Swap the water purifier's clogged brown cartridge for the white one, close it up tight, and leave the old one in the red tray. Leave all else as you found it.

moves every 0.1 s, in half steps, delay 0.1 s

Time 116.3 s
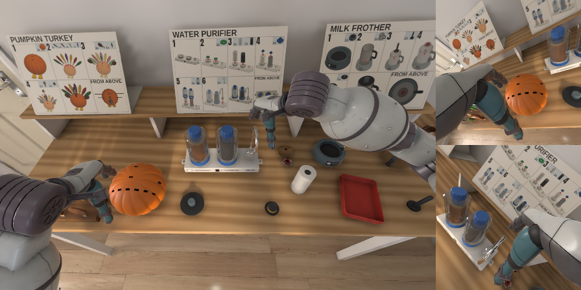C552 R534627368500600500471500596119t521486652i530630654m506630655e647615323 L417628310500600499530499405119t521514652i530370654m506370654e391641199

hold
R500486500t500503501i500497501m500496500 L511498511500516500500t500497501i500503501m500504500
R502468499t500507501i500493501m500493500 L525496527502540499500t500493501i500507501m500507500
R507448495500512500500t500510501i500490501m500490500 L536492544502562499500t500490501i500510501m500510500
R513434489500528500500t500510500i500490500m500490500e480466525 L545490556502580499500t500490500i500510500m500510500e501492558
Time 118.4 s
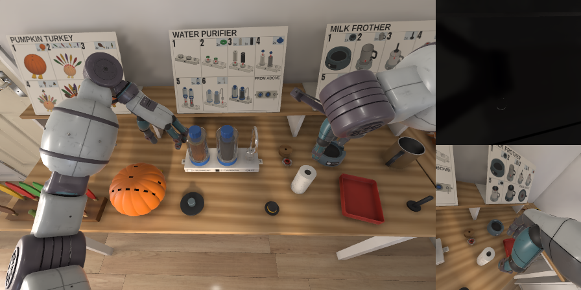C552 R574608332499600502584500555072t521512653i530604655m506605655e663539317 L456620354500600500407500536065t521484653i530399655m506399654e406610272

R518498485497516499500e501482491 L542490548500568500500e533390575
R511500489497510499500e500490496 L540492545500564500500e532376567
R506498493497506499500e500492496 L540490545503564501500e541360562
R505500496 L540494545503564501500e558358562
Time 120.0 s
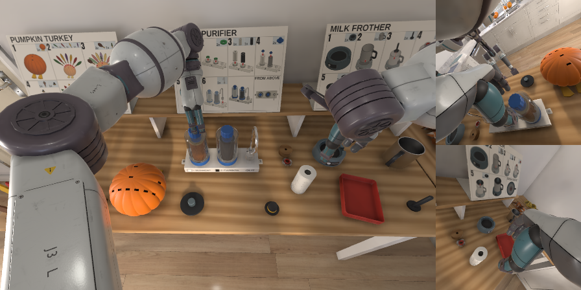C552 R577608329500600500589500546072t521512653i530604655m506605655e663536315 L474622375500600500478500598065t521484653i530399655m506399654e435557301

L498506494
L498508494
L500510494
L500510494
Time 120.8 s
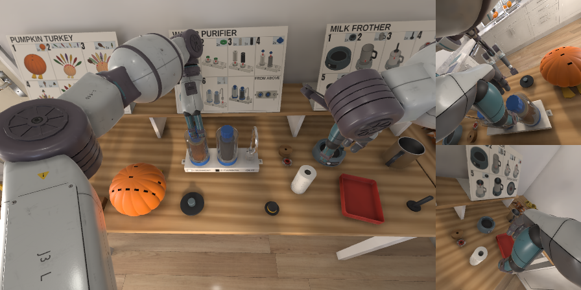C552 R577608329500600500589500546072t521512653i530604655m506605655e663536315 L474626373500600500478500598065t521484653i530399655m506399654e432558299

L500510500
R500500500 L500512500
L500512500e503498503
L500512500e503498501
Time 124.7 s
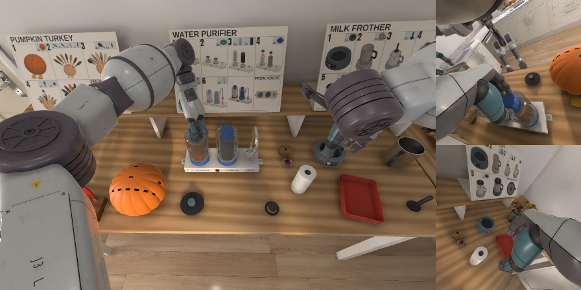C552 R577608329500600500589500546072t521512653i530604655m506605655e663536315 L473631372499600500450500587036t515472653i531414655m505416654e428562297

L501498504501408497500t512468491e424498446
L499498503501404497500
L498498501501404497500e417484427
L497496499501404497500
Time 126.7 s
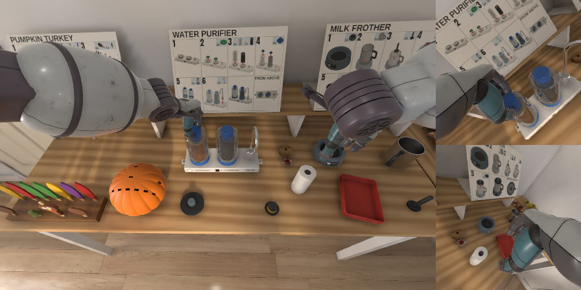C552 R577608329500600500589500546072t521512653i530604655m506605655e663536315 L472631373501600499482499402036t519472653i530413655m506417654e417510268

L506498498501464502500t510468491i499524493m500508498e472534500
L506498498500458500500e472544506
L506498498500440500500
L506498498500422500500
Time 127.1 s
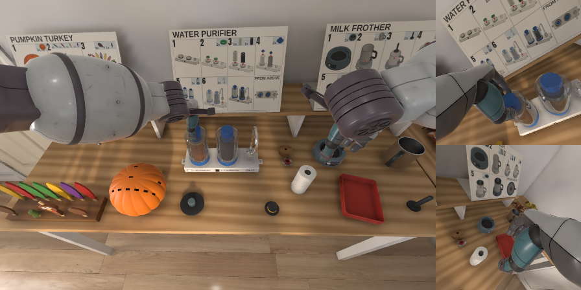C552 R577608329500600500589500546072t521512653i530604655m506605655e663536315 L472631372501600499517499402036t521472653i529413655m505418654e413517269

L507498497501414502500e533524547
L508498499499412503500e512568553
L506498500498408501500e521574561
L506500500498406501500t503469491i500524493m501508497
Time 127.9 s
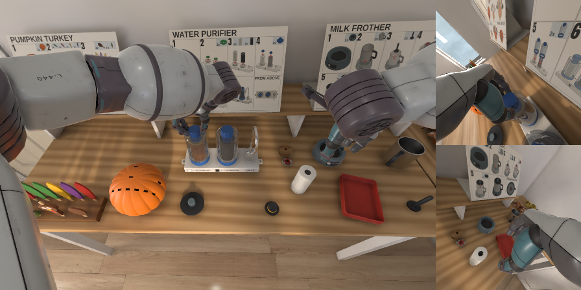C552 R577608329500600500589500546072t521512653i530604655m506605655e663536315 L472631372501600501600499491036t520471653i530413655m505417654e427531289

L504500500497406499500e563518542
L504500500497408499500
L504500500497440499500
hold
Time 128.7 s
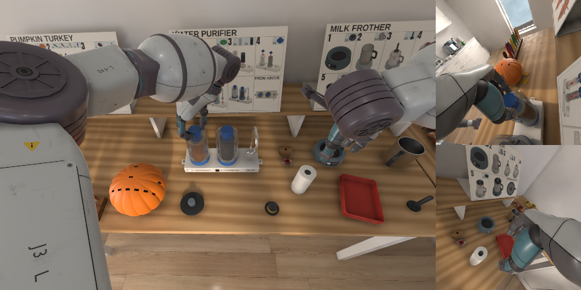C552 R577608329500600500589500546072t521512653i530604655m506605655e663536315 L473631372499600500581501558036t521472653i530413655m505418654e440538299

Lt501490498i500508498m500503499
Lt499500500i499500500m499500500
Lt499501500i499500500m500499500
Li500499500m500499500
Lt499500500m500499500
Lt500502500i500498500m500497500
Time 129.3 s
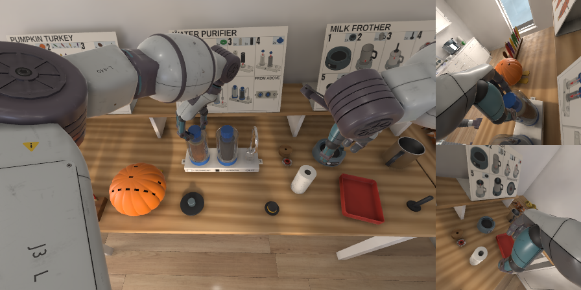C552 R577608329500600500589500546072t521512653i530604655m506605655e663536315 L473630372500600500581500558041t521474653i530410655m505416654e440538299

Lt500506500i500495500m500492500
Lt500507500i500492499m500490500
Lt501506500m500491500
Li500498500
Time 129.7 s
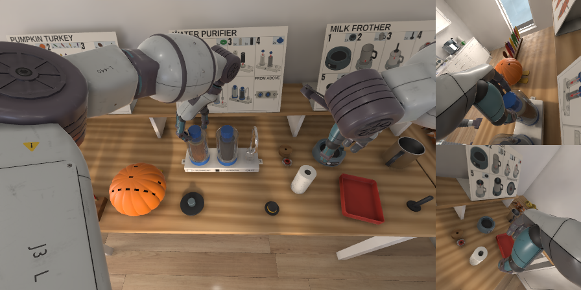C552 R577608329500600500589500546072t521512653i530604655m506605655e663536315 L473631372500600500581500558054t520480653i530403655m505406654e440538299

L500500500t501501500m501498500
L500500500500504500500t500499500i500502500m501500500
L501500502500538500500
L499500503502578499500e473464474
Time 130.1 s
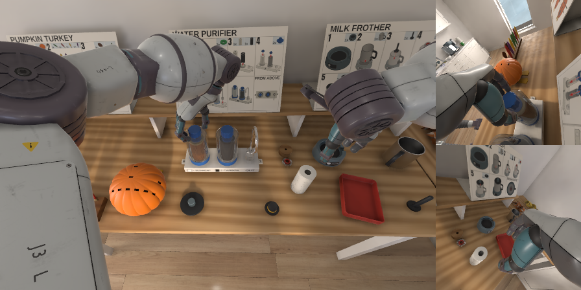C552 R577608330500600500589500546072t521512653i530604655m506605655e663536315 L473631372500600499588500548057t521481653i530404655m506403654e439537298

L498498501503596501500
L499496498503600501500e449460455
L499500498502600499500
L499498498502600499500e429478443
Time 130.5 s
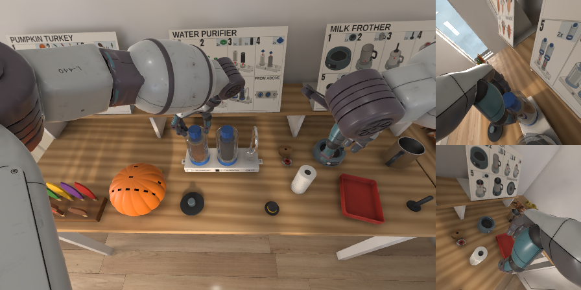C552 R577608329500600500589500546072t521512653i530604655m506605655e663536315 L473631372500600499599500486056t521480653i530404655m506403654e432531292

L499500498502602499500e425482437
L499498498502602499500
L499498496504600499500e415506430
L497498497503600497500
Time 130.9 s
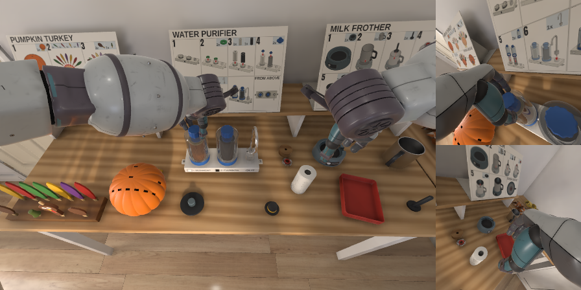C552 R577608329500600500589500546072t521512653i530604655m506605655e663537315 L473631372499600499563500422056t521480653i530404655m506403654e417528280

L497498499501594497500e431516436
L497500499501588497500e450508448
L500498500503578497500e468498461
L499498503503562497500
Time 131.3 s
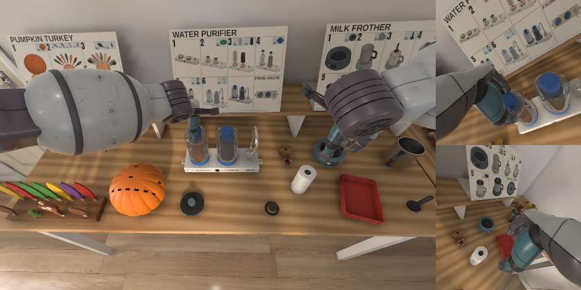C552 R577607329500600500589500546072t521512653i530604655m506605655e663536315 L473631372499600499492499400056t521480653i530404655m506403654e403529265

L499500503501552497500
L498500501499550498500
L497498503501550497500e465560488
L497500503501550497500e455598489
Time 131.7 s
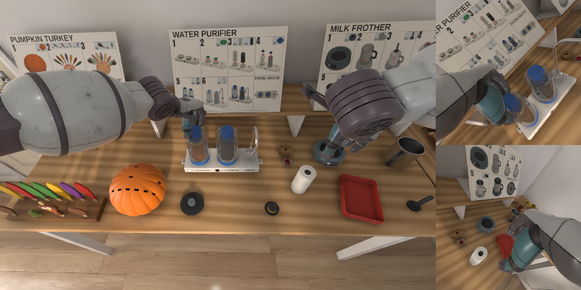C552 R577608329500600500589500546072t521512653i530604655m506605655e663536315 L473630372499600500459499409056t521480653i530404655m506403654e400531263

L494502500499550498500e459612494
L496502500499550498500e471610498
L498502501499554498500e486602508
L499502503500560500500
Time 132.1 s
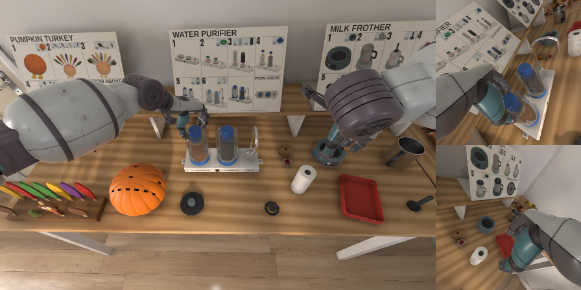C552 R577608329500600500589500546072t521512653i530604655m506605655e663536315 L473631372499600500428500431056t521480653i530404655m506403654e392552262

L501500502500566500500
L501502502498576501500e533546547
L499504503498586501500
L501502502498594501500e563528575
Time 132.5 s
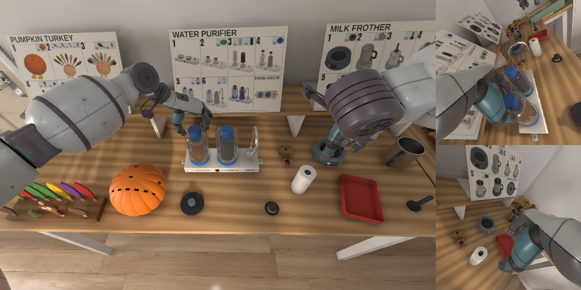C552 R577607329500600500589500546072t521512653i530604655m506605655e663536315 L472630372499600501403500477056t521480653i530404655m506403654e395567268

L503504501496598501500
L505500502497600503500e588506584
L505500502497602503500e595486580
L504500500498602505500t500497500i500503500m500503500e597478574
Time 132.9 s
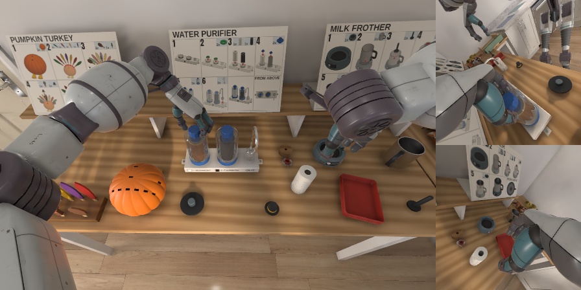C552 R577608329500600500589500546072t521512653i530604655m506605655e663536315 L473631373501600501418500557056t521480653i530404655m506403654e414571288

L503500501500600504500t500493500i500507500m500506500
L503500501498578505500t500490500i500510500m500509500e568486543
L502502499498538505500t500489500i500511500m500510500
L500498500499488503500t500494500i500499500m500511500
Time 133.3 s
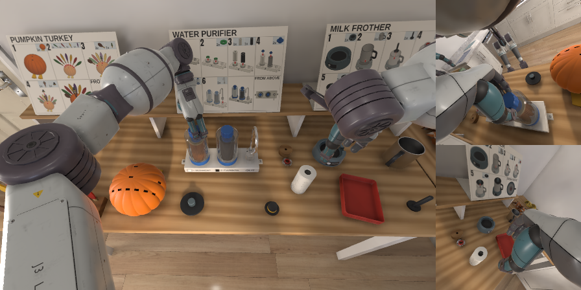C552 R577608329500600500589500546072t521512653i530604655m506605655e663536315 L473631373501600501458500591042t522474654i530411655m506411654e426569296

L497498499499438503500t500496499i500504499m500499500e458506473
L497500499498410501500t501483496i499513497m500501499
L497498499499402498500t503472492i499520495m500505497e420502441
L497498499501400497500t504469491i499522494m500508497
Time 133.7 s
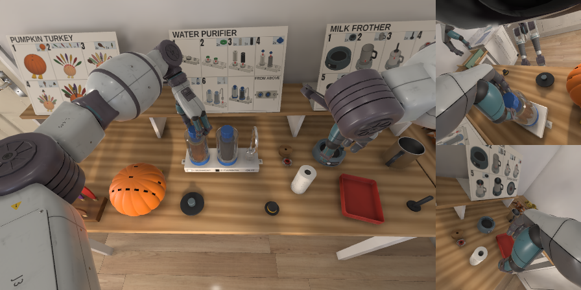C552 R577608329500600500589500546072t521512653i530604655m506605655e663536315 L473631373499600500416499555038t520471653i530412655m506414654e415569289

L497496499501400497500t505468491i499524494m500510497e412492420
L499496498501400497500
L499496498503402497500e426472419
L499496498503410497500t505468490
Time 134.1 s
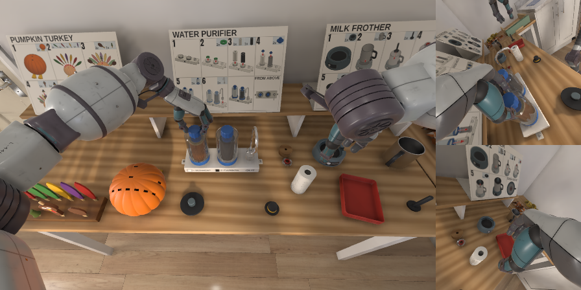C552 R577608329500600500589500546072t521512653i530604655m506605655e663537315 L473631372498600499400498492037t520471653i530413655m505416654e402568277

L499496498503420497500e459454443
L499496498503426497500
L501496497503432497500e481440462
L501496497503440497500
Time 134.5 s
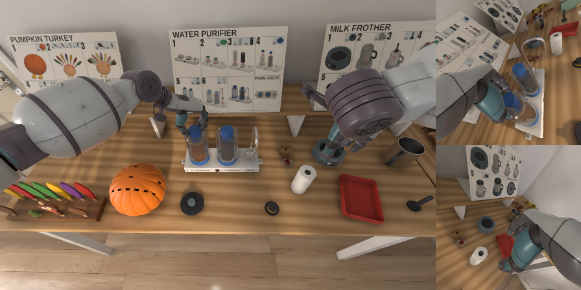C552 R577608329500600500589500546072t521512653i530604655m506605655e663536315 L473631372500600499426499433037t520471653i530412655m505415654e393555263

L501494497502446499500
L504496499500448500500
L504496499500446500500e508466499
L503496497502446499500t506469491i499524493e500500500
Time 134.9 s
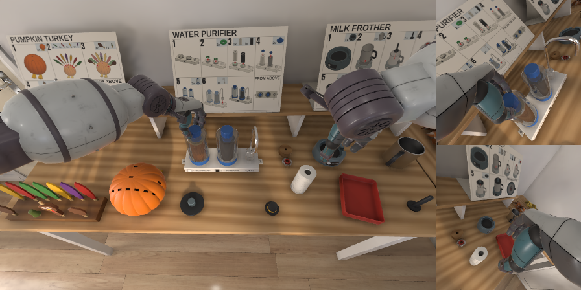C552 R577608329500600500589500546072t521512653i530604655m506605655e663536315 L473631372500600499459499409036t520471653i530412655m505415654e394545262

L501496497503446501500e493534503
Re498502501 L501496497501440502500e496554512
L504496499500426500500
L504496499500416500500
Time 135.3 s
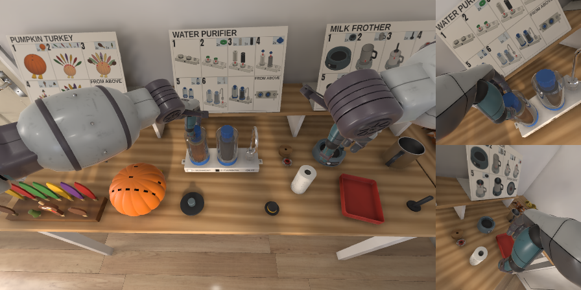C552 R577608329500600500589500546072t521512653i530604655m506605655e663537315 L473631372501600499497499400037t521471653i531412655m505415654e393551263

L504496499501408502500
L504498500499404503500e561488569
L504498500498402501500
L503498501499400503500e579496577
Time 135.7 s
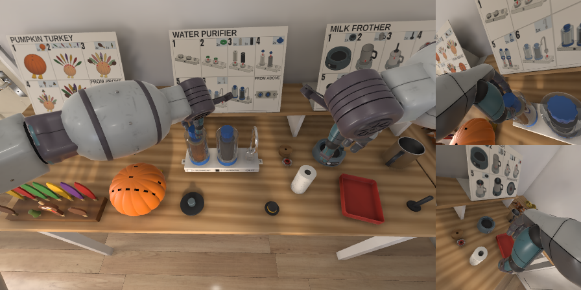C552 R577608329500600500589500546072t521512653i530604655m506605655e663536315 L473631372502600500561499421037t521471653i531412655m505415654e401552273

L503498501497400503500
L503500501496400501500t506468490e586490570
L504500500496400501500e598444561
L503500501496400501500e604428554
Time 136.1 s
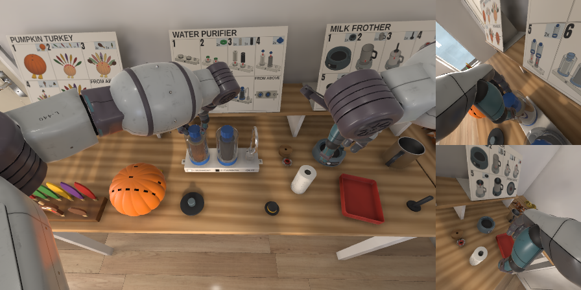C552 R577608329500600500589500546072t521512653i530604655m506605655e663536315 L473630372501600501600499493036t522471653i531412655m505416654e422548291

Re499496498 L503500501496400501500e601438545
L501500502496406501500t504476493i499518495m501506498e590450534
L501500502498436501500t501492499i499506499m500502500e557474521
L501500502498470501500t499500500i500499500m500499500
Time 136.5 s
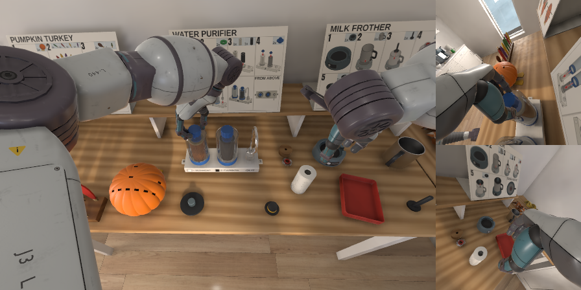C552 R577608329500600500589500546072t521512653i530604655m506605655e663536315 L473630372500600501584500554037t522471653i530412655m506415654e439537298

L500500500498490501500t500501500
Lm500499500
Lt501500500i500499500
L500500500t500502500i500497500m500497500
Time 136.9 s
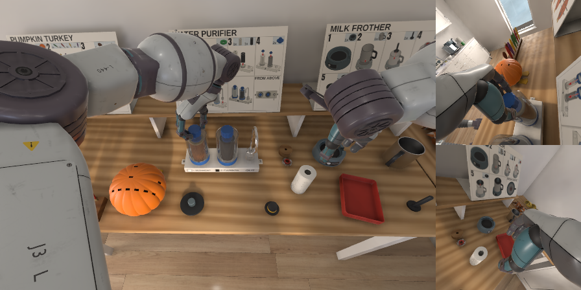C552 R577608329500600500589500546072t521512653i530604655m506605655e663536315 L473630372500600500582500558041t522473653i531410655m505414654e440538299

Lt500506500i500494500m500492500
Lt500508500i499492499m500490500
L500500500500504500500t500505500i499496500
L500500500502536499500i499499500
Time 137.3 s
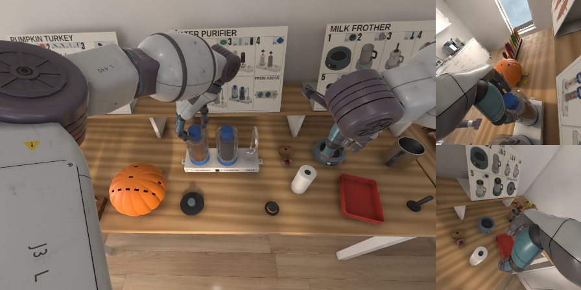C552 R577608329500600500589500546072t521512653i530604655m506605655e663536315 L473630372500600500582500558055t522480653i530403655m505405654e440538299

L500500500502576499500i500501500e471468475
L501498497500596500500
L500496496500600500500e449460455
L499496498502602499500
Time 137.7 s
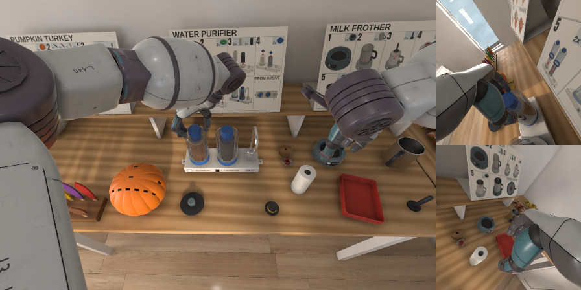C552 R577608329500600500589500546072t521512653i530604655m506605655e663536315 L473630372500600499600500505057t522481653i530403655m505403654e435533294

L499498498502602499500e429474442
L499502498502600499500
L499498498504600499500e421494434
L499500498504600499500
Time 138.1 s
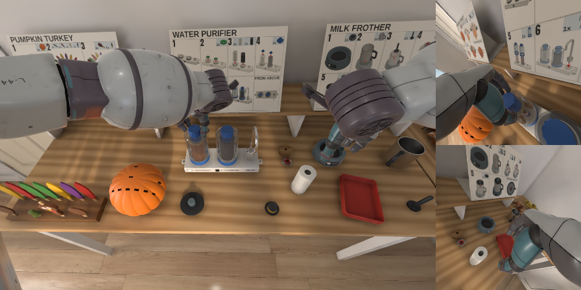C552 R577608329500600500589500546072t521512653i530604655m506605655e663536315 L473630372499600499570500428057t522481653i530403655m505403654e417527280

L499496498501600497500e417516429
L497498497501594497500e428516433
L496498500503588497500e445514446
L498500501503578497500e465500460
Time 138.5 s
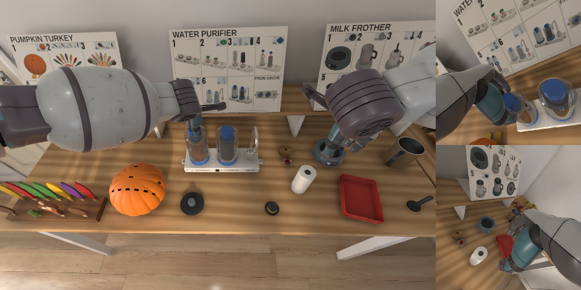C552 R577607329500600500589500546072t521512653i530604655m506605655e663536315 L473630372498600499506499400057t522481653i530403655m505403654e403530267

L498500501501564497500
L499498503501554497500
L498500501501550497500
L497498503501550497500e463568488
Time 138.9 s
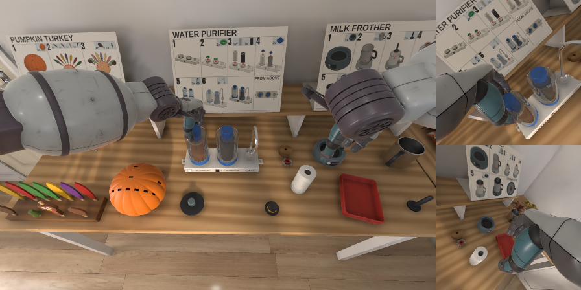C552 R577608329500600500589500546072t521512653i530604655m506605655e663536315 L473630372499600500467500405057t522481653i530403655m505403654e401530264

L497500503499552498500e455602489
Re498502501 L494502502499552498500e462616495
L496502501499550498500e475610501
L496500501499556498500
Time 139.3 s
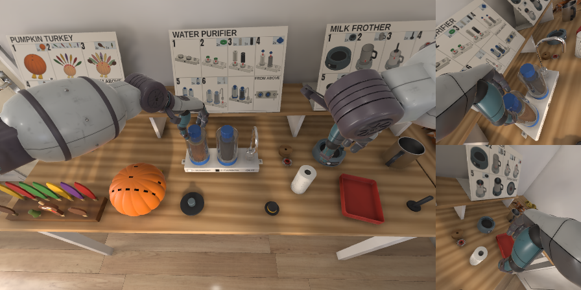C552 R577608329500600500589500546072t521512653i530604655m506605655e663536315 L473630372499600500430500428057t522481653i530403655m505403654e392554262

L498502501499564498500
L501500502500568500500
L501502502498578501500
L501502502498588501500e550538564
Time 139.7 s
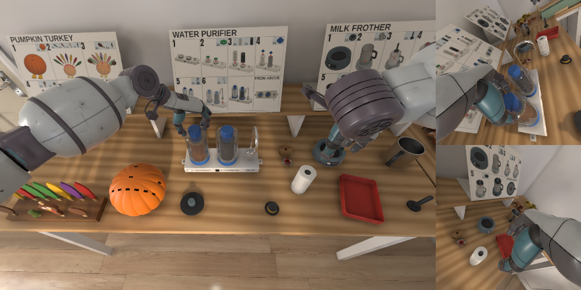C552 R577607329500600500589500546072t521512653i530604655m506605655e663536315 L473630372500600501404500473057t522481653i530403655m505403654e396567269

L501504502498594501500
L503502501497598503500e581514585
L504500500497600503500e590500584
L505500502499602503500t500499500i500501500e595484580
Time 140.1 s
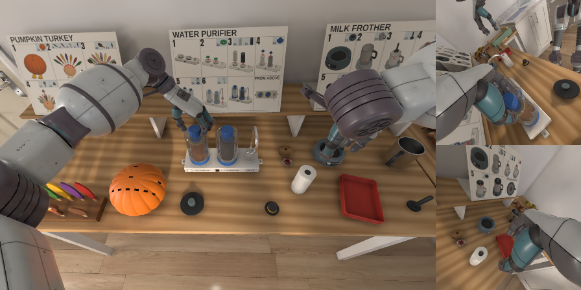C552 R577607329500600500589500546072t521512653i530604655m506605655e663536315 L473630372501600501406500535057t522481653i530403655m505403654e406571281

L503504501497602503500t500496500i500504500m500504500
L503498501498600505500t500492500i500508500m500507500e587484559
L503500501498570505500t500490500i500510500m500510501
Lt500489500i500511500m500510501
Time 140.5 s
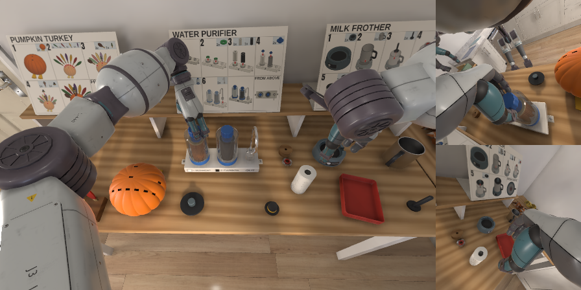C552 R577608330500600500589500546072t521512653i530604655m506605655e663536315 L473630373502600500457500590043t522474654i530411655m505410654e426569297

L497498499500476504500t500502500i500501500m500511500
L497500499499432503500i500500499m500502499e454500468
L496500500500408500500t501489498i499509498m501502499
L496498500499400498500t502475495i499516497m501504498e412502433
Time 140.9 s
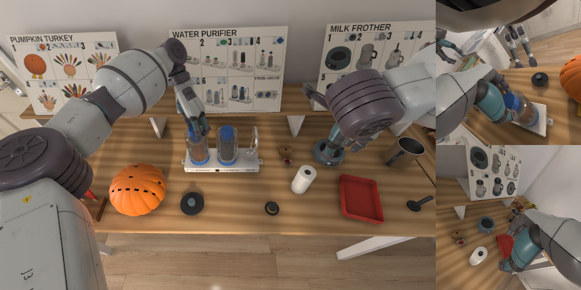C552 R577607329500600500589500546072t521512653i530604655m506605655e663536315 L473630373499600500432499573041t521475654i530411655m505416655e423569294

L497498499501398497500t503467491i499523494m501511496
L497498499501400497500i499523493m500512495e414490421
L497496499502402495500
L497496499502402495500m501511496e429472420
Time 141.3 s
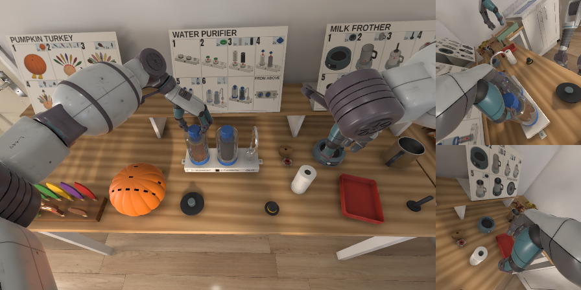C552 R577607329500600500589500546072t521512653i530604655m506605655e663536315 L473630372498600499400498498037t521472653i530413655m505416654e401567276

L497496499503410497500
L499496498503422497500e462452446
L499496498503428497500
L499496498503434497500
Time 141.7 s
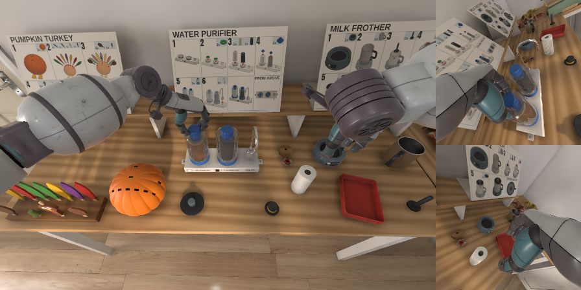C552 R577607329500600500589500546072t521512653i530604655m506605655e663536315 L473630372499600499416498446037t521471653i530413655m506416654e394560267

L499496498503442497500e493440477
L501496497501446497500
L501496497502446499500
L501496497502446499500e502478495
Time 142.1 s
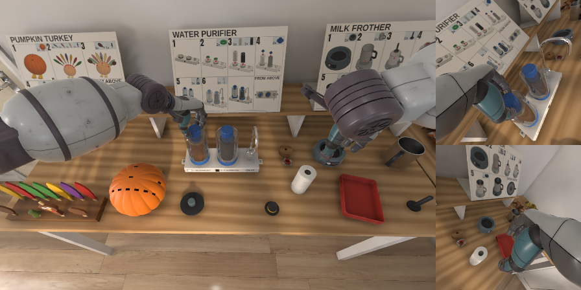C552 R577608330500600500589500546072t521512653i530604655m506605655e663536315 L473630372500600499452499413036t520471653i530413655m506416654e394544262

L501496497502446499500e494524500
L501496497502446499500e491538504
L501496497502440499500
L501496497500428500500t506469491
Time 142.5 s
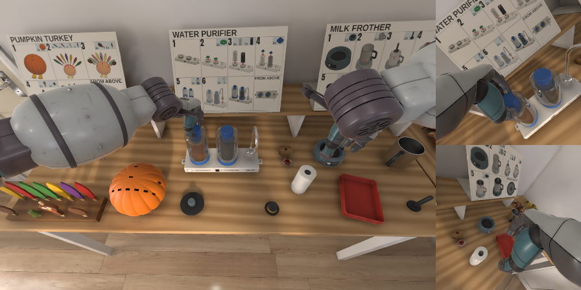C552 R577608330500600500589500546072t521512653i530604655m506605655e663536315 L473630372501600499485499401036t520471653i530413655m506415655e393548262

L503496497501420502500
L504498499501412502500e547486555
L504498499501406502500
L504498499499402503500e571486574
